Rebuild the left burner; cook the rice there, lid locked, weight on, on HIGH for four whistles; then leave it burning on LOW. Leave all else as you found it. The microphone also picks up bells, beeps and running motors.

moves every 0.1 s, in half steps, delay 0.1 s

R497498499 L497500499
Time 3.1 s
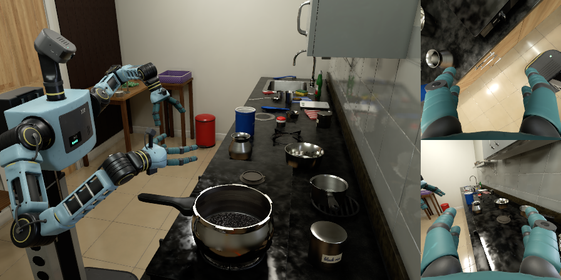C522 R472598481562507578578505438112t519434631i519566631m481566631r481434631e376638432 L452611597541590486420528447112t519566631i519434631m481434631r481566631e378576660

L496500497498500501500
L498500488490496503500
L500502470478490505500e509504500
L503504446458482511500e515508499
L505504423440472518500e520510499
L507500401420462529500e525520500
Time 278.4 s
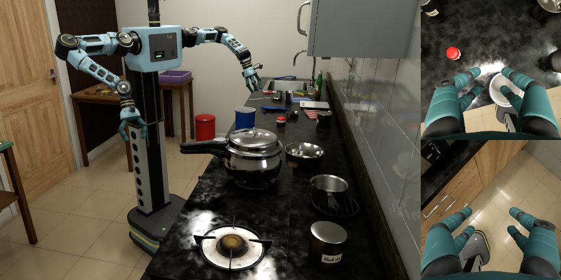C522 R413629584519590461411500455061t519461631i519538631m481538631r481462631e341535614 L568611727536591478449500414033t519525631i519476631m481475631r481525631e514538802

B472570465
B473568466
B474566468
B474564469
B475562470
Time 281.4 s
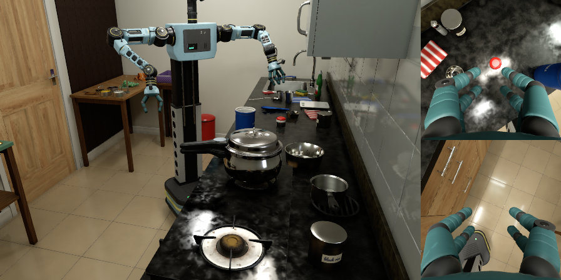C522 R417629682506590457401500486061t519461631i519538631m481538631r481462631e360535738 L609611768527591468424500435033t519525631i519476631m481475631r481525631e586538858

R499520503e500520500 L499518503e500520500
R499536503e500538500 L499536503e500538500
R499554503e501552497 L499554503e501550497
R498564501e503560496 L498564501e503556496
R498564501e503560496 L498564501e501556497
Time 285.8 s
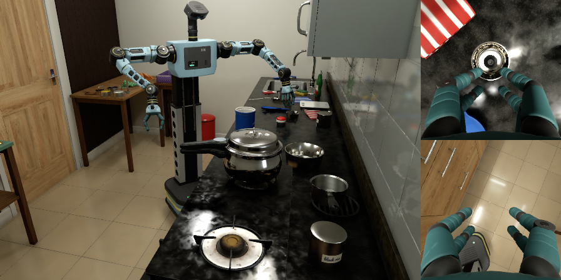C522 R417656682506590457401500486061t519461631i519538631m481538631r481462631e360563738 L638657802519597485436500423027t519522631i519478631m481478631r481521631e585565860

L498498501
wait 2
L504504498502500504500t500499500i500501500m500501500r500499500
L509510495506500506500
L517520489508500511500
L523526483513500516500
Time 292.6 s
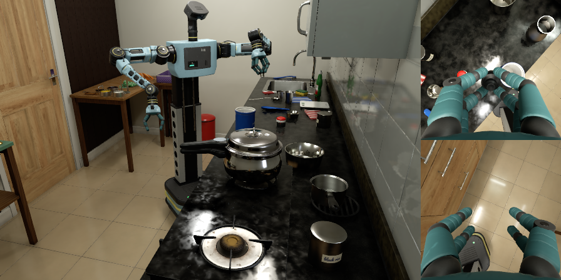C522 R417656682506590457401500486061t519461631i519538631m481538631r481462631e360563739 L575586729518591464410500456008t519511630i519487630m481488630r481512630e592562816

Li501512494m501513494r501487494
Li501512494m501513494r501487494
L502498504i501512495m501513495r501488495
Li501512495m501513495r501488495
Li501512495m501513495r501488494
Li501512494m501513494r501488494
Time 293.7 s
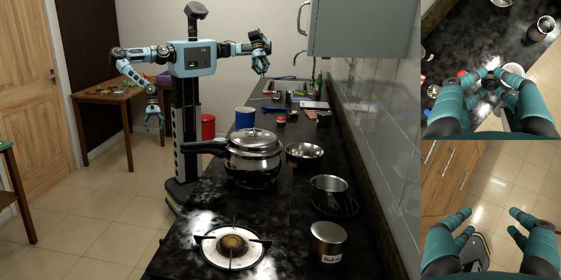C522 R417656682506590457401500486061t519461631i519538631m481538631r481462631e360563738 L575586729518591464410500456008t519511630i519487630m481488630r481512630e592562816

Li501512495m501513494r501488494 B509487503
Li501512495m501513494r501488494 B513483504
Li501512495m501513494r501488494 B516478505
Li501512495m501513495r501488495 B519474505
Li501512495m501513495r501488495 B522470506
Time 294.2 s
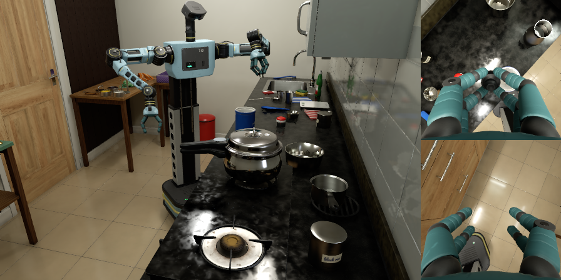C522 R415656674506590457401500485061t519461631i519538631m481538631r481462631e357563729 L573586722518591464411500455008t519511630i519487630m481488630r481512630e588562809

Li501512495m501513495r501488495 B525467507
Lt499492496i501512495m501513494r501488494 B527463509
Li501512495m501513494r501488494 B530459509
Li501512495m501513495r501488495 B533455510
Li501512495m501513495r501488495 B535452510
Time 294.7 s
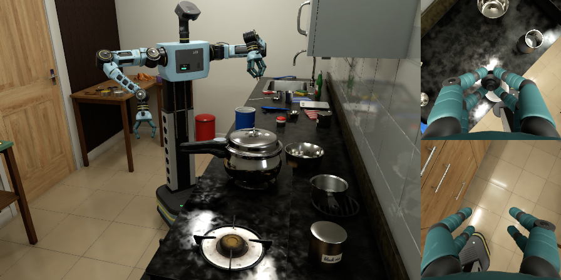C522 R409656650508590457402500482061t519461631i519538631m481538631r481462631e350563706 L565586703519591464412500453008t519511630i519487630m481488630r481512630e579562792

Lt499492497i501512495m501513495r501488495 B537450511
Li501512495m501513494r501488495 B539448512
Li501512495m501513494r501488495 B541445512
Li501512495m501513494r501488495 B543442513
Li501512495m501513495r501488495 B544441513
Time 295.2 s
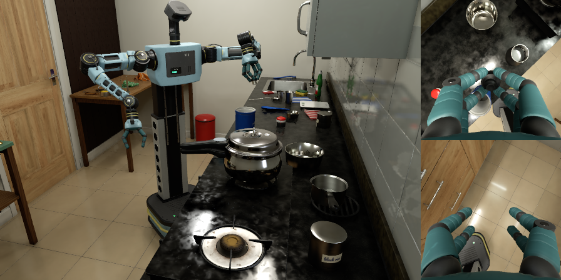C522 R402656617509590457403500478061t519461631i519538631m481538631r481462631e341563672 L556586677521591465414500449008t519511630i519487630m481488630r481512630e566562767

Li501512495m501513495r501488495 B545440513
Li501512495m501513495r501488495 B546438513
Li501512495m501513494r501488495 B547437514
Li501512495m501513494r501488495 B547437514
Li501512495m501513494r501488495 B547437514
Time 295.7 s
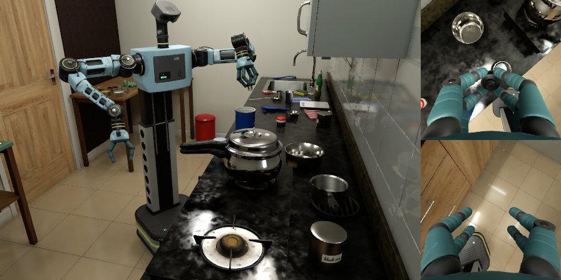C522 R396656582511590458404500473061t519461631i519538631m481538631r481462631e332563630 L547586648522591466416500445008t519511630i519487630m481488630r481512630e553562736

Li501512495m501513495r501488495 B547437514
Li501512495m501513495r501488495 B547437514
Li501512495m501513495r501488495 B546438514
Li501512495m501513494r501488495 B545439514
B544441513
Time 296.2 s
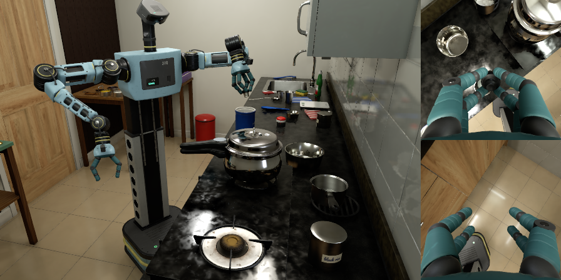C522 R391656537514590459405500468061t519461631i519538631m481538631r481462631e325563587 L538586612524591468419500441008t519511630i519487630m481488630r481512630e540562704

B543442512
B542444512
B540446512
B538449512
B536451511
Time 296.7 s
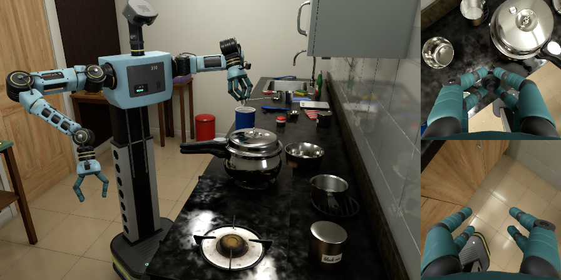C522 R389657501515590459407500464061t519461631i519538631m481538631r481462631e321563547 L532586582525592469422500437008t519511630i519487630m481488630r481512630e530562674

B534454510
B532457509
B529461508
B526465508
B523469507
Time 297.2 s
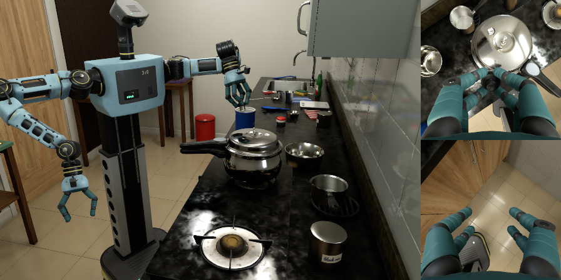C522 R388657476517590460408500461061t519461631i519538631m481538631r481462631e319563516 L529586561526592470424500435008t519511630i519487630m481488630r481512630e523562650

B520473506
B517477505
B514481504
B511485503
B507490502
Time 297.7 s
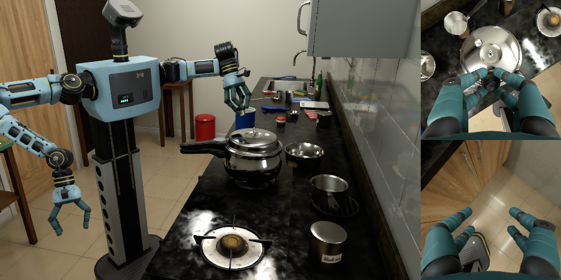C522 R388656458518590460409500459061t519461631i519538631m481538631r481462631e318563498 L527586547527592470426500433008t519511630i519487630m481488630r481512630e520562636

B504494502
hold
hold
hold
hold
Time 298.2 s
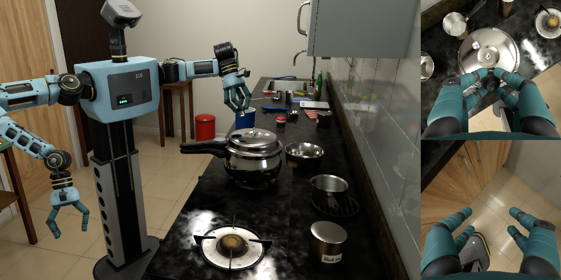C522 R388656456518590460409500459061t519461631i519538631m481538631r481462631e318563494 L527586545527591470426500433008t519511630i519487630m481488630r481512630e519562633

hold
hold
hold
hold
L507504496501500502500
L515510490504500503500
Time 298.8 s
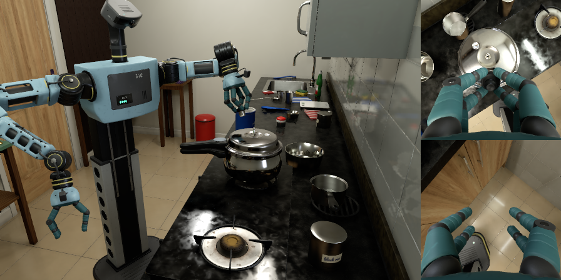C522 R388656456518590460409500459061t519461631i519538631m481538631r481462631e318563494 L527586545527591470426500433008t519511630i519487630m481488630r481512630e519562633

L525516482505500504500
L527518479506500506500
L529520478506500506500
L529520478506500506500
L531522477506500503500
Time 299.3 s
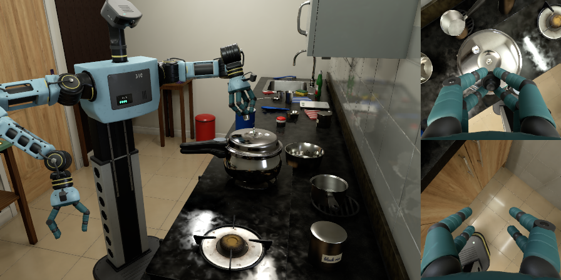C522 R388656456518590460409500459061t519461631i519538631m481538631r481462631e318563494 L532589541524593473426500433008t519511630i519487630m481488630r481512630e519563628

L529520478505500504500
L521518484504500503500
L511516492
L505514497
L502512499500500500500
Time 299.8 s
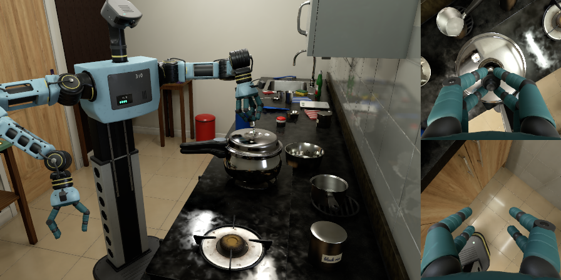C522 R388656455518590460409500459061t519461631i519538631m481538631r481462631e318563494 L537593537521595477426500433008t519511630i519487630m481488630r481512630e519564623

L502508499
L502504499
L504502498
L505502497
L505500497504500503500
